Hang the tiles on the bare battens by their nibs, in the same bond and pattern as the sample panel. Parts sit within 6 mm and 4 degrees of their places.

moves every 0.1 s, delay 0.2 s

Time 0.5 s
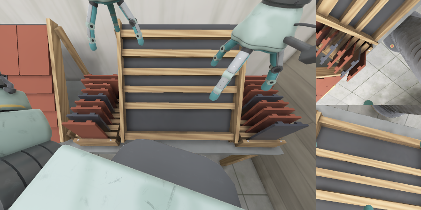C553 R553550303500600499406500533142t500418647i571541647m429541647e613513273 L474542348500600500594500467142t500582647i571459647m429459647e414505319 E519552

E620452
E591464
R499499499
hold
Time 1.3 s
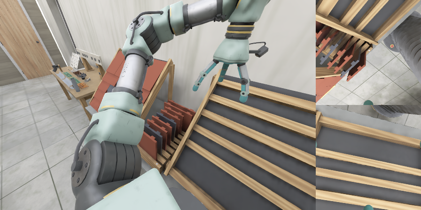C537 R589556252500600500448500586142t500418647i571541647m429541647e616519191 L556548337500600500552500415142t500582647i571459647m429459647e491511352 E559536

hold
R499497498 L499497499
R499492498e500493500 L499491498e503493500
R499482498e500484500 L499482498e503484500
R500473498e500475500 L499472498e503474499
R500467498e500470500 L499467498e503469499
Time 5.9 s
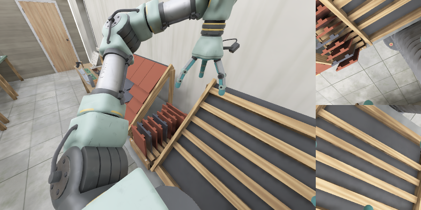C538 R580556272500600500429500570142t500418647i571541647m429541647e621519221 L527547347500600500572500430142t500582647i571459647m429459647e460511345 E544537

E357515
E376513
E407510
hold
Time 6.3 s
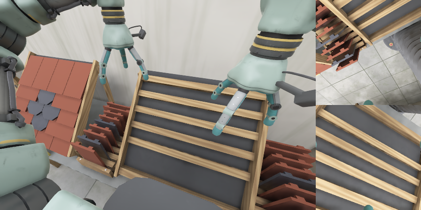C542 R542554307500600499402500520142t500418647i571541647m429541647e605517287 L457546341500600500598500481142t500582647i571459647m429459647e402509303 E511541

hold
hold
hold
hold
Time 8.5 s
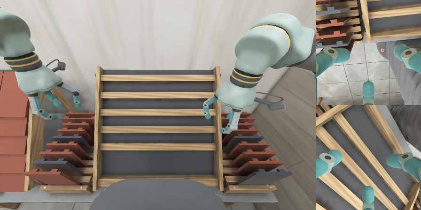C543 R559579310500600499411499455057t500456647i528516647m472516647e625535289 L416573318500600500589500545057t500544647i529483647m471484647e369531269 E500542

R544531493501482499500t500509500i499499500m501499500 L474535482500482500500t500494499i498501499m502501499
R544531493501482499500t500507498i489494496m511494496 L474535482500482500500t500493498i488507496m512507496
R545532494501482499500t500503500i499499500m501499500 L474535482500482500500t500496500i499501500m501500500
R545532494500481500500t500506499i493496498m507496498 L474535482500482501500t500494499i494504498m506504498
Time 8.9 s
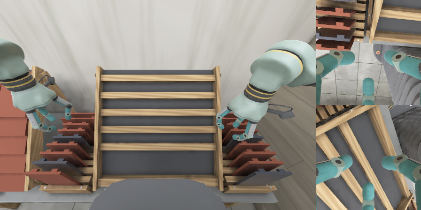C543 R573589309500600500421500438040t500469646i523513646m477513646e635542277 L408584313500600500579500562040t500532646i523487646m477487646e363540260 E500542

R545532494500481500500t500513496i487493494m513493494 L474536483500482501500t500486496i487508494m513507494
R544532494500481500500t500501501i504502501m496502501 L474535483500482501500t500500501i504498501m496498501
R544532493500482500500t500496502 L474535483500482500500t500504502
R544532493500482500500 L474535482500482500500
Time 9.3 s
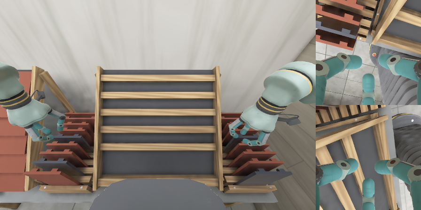C543 R587599307500600500435500424021t500478644i514508643m486508643e642548264 L400596308500600500565500576020t500522644i514492643m486492643e360548252 E500542

R544531494500482500500 L474536482500482500500
R544532494500482499500 L473536482500482500500
R545532494501482499500 L473535483500481500500
R545532494501482499500 L473535483500481500500
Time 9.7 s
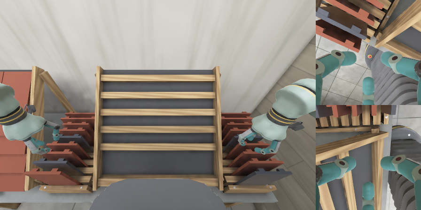C543 R600609306499600499451499413040t500472647i524514647m476514647e646553253 L392607303500600500549500587040t500528647i524486646m476486646e358554242 E500542

R545531494501482500500 L474535483500482501500
R544531493500482500500 L474535482500482501500
R544532493500482500500 L474535483501482501500
R543532494500482500500 L474535483501482500500
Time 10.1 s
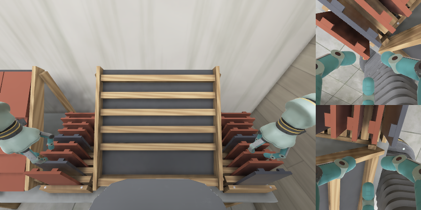C543 R614619304500600500469500405040t500472647i524514647m476514647e648556243 L384619299500600499531501595040t500528647i524486646m476486646e357558234 E500542

R539532495501482500500 L477534485501483500500e502510482
R535530495501483499500 L480533486500484500500
R528527495501486499500 L484528489500486500500
R522522496500489499500 L488524492500489500500
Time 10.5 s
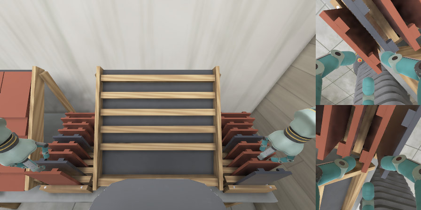C543 R626630303499600500487500401040t500472647i524514647m476514647e648558238 L376630294500600500513500599040t500528647i524486646m476486646e357561227 E500542

R514517497500492500500 L492517494500492500500
R508511498500494500500 L495512496500494500500
R503506499
hold
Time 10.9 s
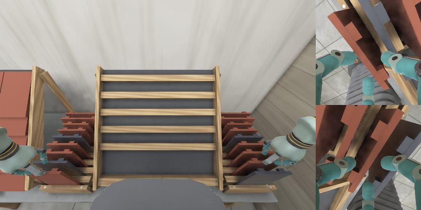C543 R632636302500600500498500400040t500472647i524514647m476514647e648558236 L373636292500600500502500600040t500528647i524486646m476486646e357562225 E500542

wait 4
L500498499
R500498498
hold
L500498498
R500498499
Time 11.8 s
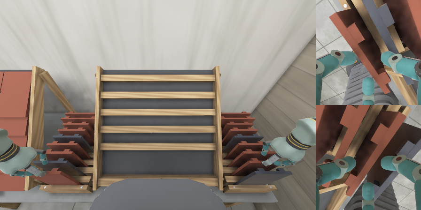C543 R632637302500600500500500400040t500472647i524514647m476514647e648558237 L373637292500600500500500600040t500528647i524486646m476486646e357562225 E500542

hold
hold
hold
Rt500505500i496498500m504498500 L501498498t500495500i496502500m504502500
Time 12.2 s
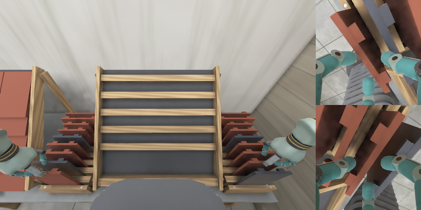C543 R632637302500600500500500400040t500472647i524514647m476514647e648558236 L373637292500600500500500600040t500528647i524486646m476486646e357562225 E500542

R501498498 L501498497
R501497496t500501500i499500500m501500500 L501497495t500496500i496502500m504502500
R502496495t500507498i492495497m508495497 L500496493t500494498i493504497m507504497
R502496495t500501500i498499500m502499500 L500496493t500499500i499501500m501501500
R502497496t500505498i494497498m506497498 L500497494
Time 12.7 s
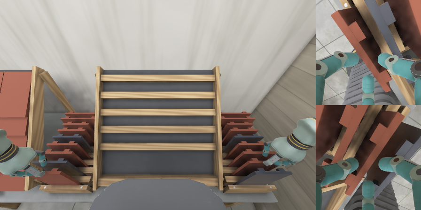C543 R633636301500600500500500400031t500477646i520512646m480512646e648558235 L373636291500600500500500600028t500522646i519489646m481489646e358562224 E500542

R501501497t500498500i502501501m498501501 L501501496
R501506498t500498501 L501506497i501499501
R500511499 L500512498
R500515499 L500515499
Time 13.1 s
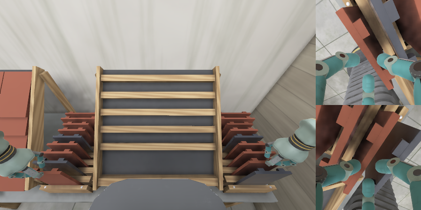C543 R633636301500600500500500400027t500478646i518511646m482511646e648558235 L373636290500600500500500600029t500522647i520489646m481489646e358562223 E500542

R500517499 L500517499
R500518499 L500518499
R500517499 L500517499
R500515499 L500515499
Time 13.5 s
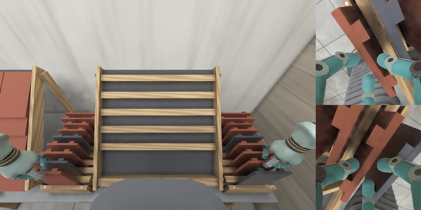C543 R633642301500600500500500400029t500477647i520511646m480511646e648559236 L373642289500600499500501600029t500522647i520489647m481489646e358562224 E500542

R500511499 L500511499
R500508498 L500508499
hold
R500502498i500502501
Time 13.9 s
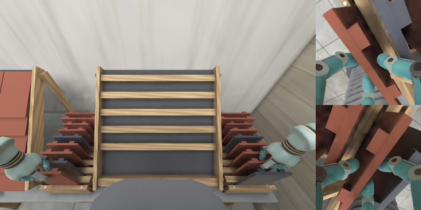C543 R633646301500600500500500400029t500477647i520510646m480510646e648559238 L373646289500600499500501600029t500522647i520489647m480489646e357562226 E500542

Rm500502501
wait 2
Rt500506500i495499500m505499500
Ri495498500m505498500
Rt500506500i494498500m506498500
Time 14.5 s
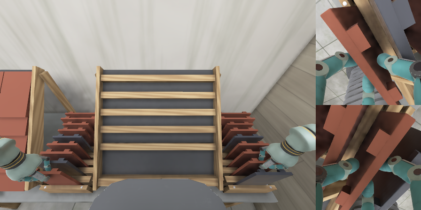C543 R633646301500600500500500400029t500477647i520510647m480510647e648559238 L373647289500600500500500600029t500522647i520489647m480489646e357562226 E500542

Rt500506500i494498500m505498500
Rt500501499i499500499m506497499
Rt500500499i500500499m506496499
Rm506496499
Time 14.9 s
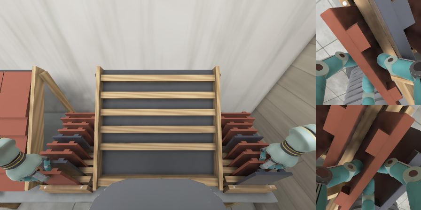C543 R633647301500600500500500400018t500483647i515509647m485509647e648559238 L373647289500600500500500600029t500522647i520489647m480489646e357562226 E500542

Rm505496499
Rm506496499
Rm506496499
Rm506495499
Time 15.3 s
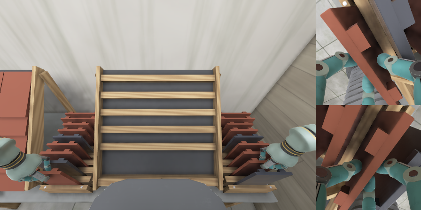C543 R633647301500600500500500400015t500482647i515508646m490507648e648559238 L373647289500600500500500600029t500522647i520489647m480489646e357562226 E500542

Rt500512495i488493494m513491491
Rt500522488i476487484m525484479
Rt500530481i470483475m531480468
R501497499i475484479m527480472
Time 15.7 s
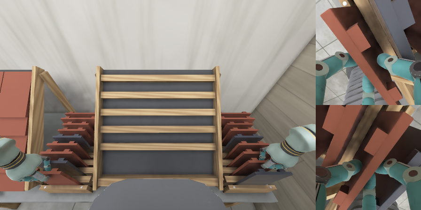C543 R633647301500600500500500400008t500483647i510506644m496506646e648559238 L373647289500600500500500600029t500522647i520489647m480489646e357562226 E500542

R501495499i474484478m527479473
R501491499t500528483m526479473
R500487499
R499480499
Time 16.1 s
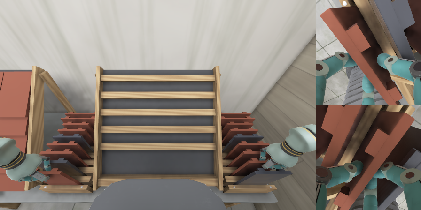C543 R633647301500600500499500400005t500484646i507506643m497506645e648559238 L373647289500600500500500600029t500522647i520489647m480489646e357562226 E500542

R499473499
R499466499
R499457499
R498451499m526478473
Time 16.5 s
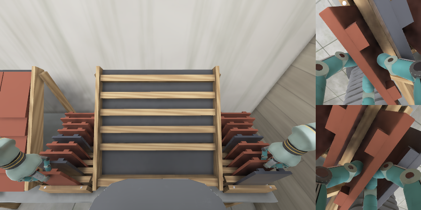C543 R633643300500600500499500400005t500484646i507506643m497506645e648559236 L373647289500600499500501600029t500522647i520489647m480489646e357562225 E500542

R498446499
R498442499
R499438499
R497437499t500528482m525478474
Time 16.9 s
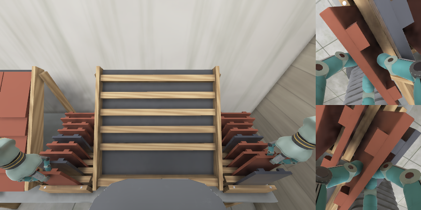C543 R633629300500600500499500400004t500484646i507506643m497505645e648557232 L373647289500600500500500600029t500522647i520489647m480489646e357562226 E500542

R493438499
R486443499499500500500
R478449499
R470458499498500500500
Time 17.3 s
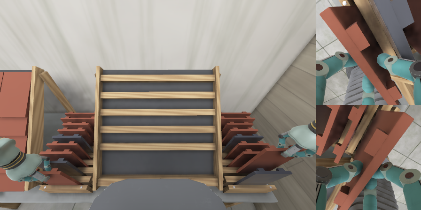C543 R632611301500600500499500400004t500484646i507506643m497505645e648556232 L373647289500600500500500600029t500522647i520489647m480489646e357562226 E500542

R461467499497500500500
R451478499497500500500
R442489499496500500500t501529481m524477474e496492535 Le499500502
R434499499496500500500e494492541
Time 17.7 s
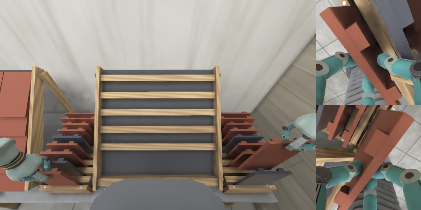C543 R623599301500600498500498400004t500484646i507506643m497505645e648554239 L373647289500600500500500600029t500522647i520489647m480489646e357562226 E500542

R430505499496500500500e491491548
R427509498495500500500e488492554
R427510496495500500500e484493558
R430509493495500500500t500528483m529480471 Le499497502
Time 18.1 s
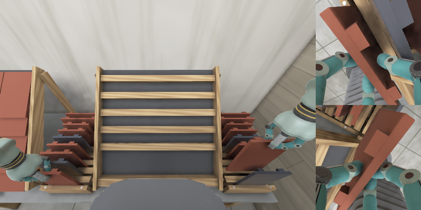C543 R607600301500600494500494400004t500484646i506506643m497505645e647553248 L373647289500600500500500600029t500522647i520489647m480489646e357562226 E500542

R435509490495500501500
R441511487495500501500
R449516485495500501500
R457522484495500501500 Lt500501500
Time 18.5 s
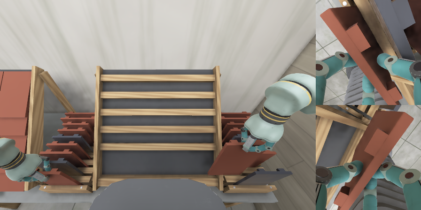C543 R583604299501599488500488401004t500484646i507506643m497505645e640551269 L373647289500600500500500600029t500522647i520489647m480489646e357562225 E500542

R466527484496500501500
R475529485496500501500
R483530487496500500500
R489529490
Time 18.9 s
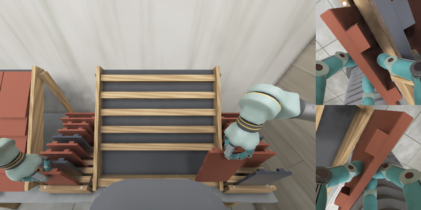C543 R569612294500599484500484401004t500484646i507506643m497506645e634556280 L373647289500600500500500600029t500523647i520489647m480489646e358562225 E500542

R493527494497500500500
R496523496
R498516498
R499509499
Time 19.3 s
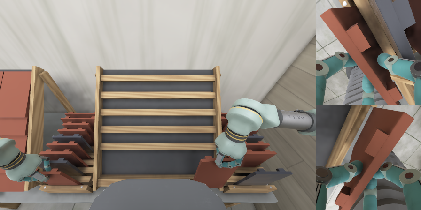C543 R565622292500598480500480402004t500484646i507506643m497506645e632562283 L373647289500600500500500600029t500523647i520489647m480489646e358562225 E500542

hold
hold
hold
hold
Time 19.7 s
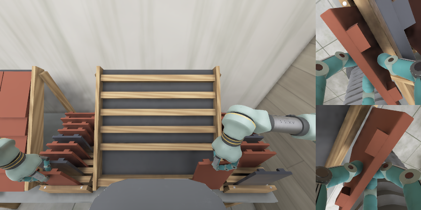C543 R565626292500598480500480402005t500484646i507506643m497506645e632564283 L373647289500600500500500600029t500523647i520489647m480489646e357562225 E500542

R501499499
R501502499
R501508499
R501513501
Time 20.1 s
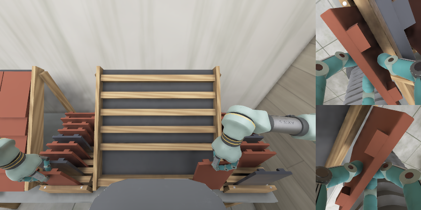C543 R565626292500598480500480402005t500484646i507506643m497506645e632565283 L373647289500600500500500600029t500523647i520489647m480489646e357562225 E500542

R501515505
R501514511500500501500
R501509520502500501500
R500503528503500501500
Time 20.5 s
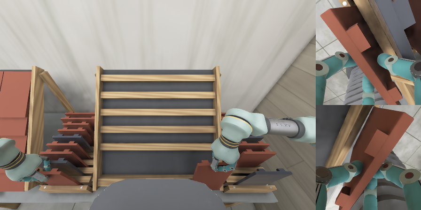C543 R565630292500598479500479402005t500484646i507506643m497506645e632567283 L373647289500600500500500600029t500523647i520489647m480489646e357562225 E500542

R500499535505500500500
R500498538506500500500
R501500540507500500500
R502502541507500500500t500529482
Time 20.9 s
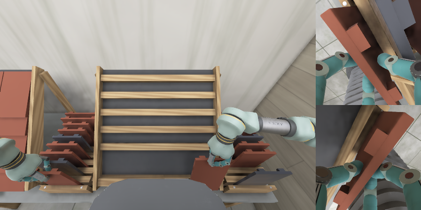C543 R565634301499598482500482402005t500483647i507506643m497505645e630568286 L373647289500600500500500600029t500523647i520489647m480489646e357562226 E500542

R502505540507500500500
R502508539507500500500
R502511536507500500500t500531480
R502513533507500500500
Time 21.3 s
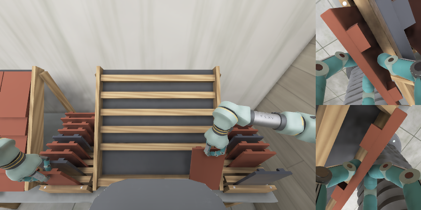C543 R566636313499599486500486401006t500481648i507505643m497505645e627568289 L373647289500600500500500600029t500523647i520489647m480489646e357562226 E500542

R502514529508500500500
R502514525509500500500
R502513521511500500500
R501512518513500500500i475483479m527478473
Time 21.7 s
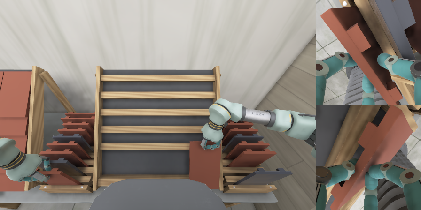C543 R566641322499599489499489401009t500480649i507506643m498507645e625571292 L373647289500600500500500600029t500523647i520489647m480489646e358562226 E500542

R501510513513500500500
R501508510513499500500
R501507507512499500500
R501506505512499500500
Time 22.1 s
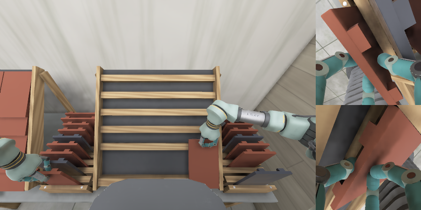C543 R566645327500600495499495400013t500475650i508508642m499509644e624573292 L373647289500600500500500600029t500523647i520489647m480489646e358562226 E500542

R502505503511500500500
R502504502510499500500
R502503502509499500500
R502503502508499500500
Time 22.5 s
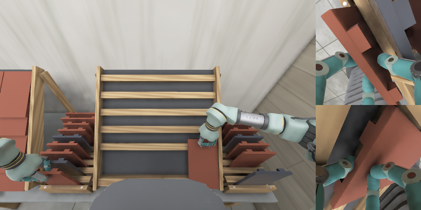C543 R566647329500600501499501400015t500473650i508508642m499510644e625574291 L373647289500600500500500600029t500523647i520489647m480489646e358562226 E500542

hold
hold
hold
hold
